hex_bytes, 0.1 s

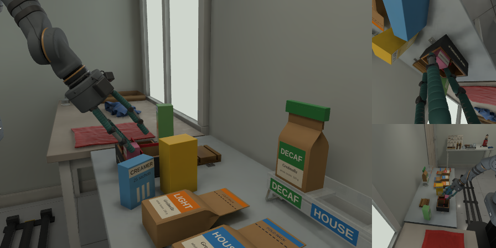R -144 224 683, 54 81 22, -75 59 -31, 61. Base. Camera 1113, 0 26 97, 100 0 0

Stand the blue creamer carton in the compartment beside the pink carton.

8217DA78A7E37ED7D785D800800800
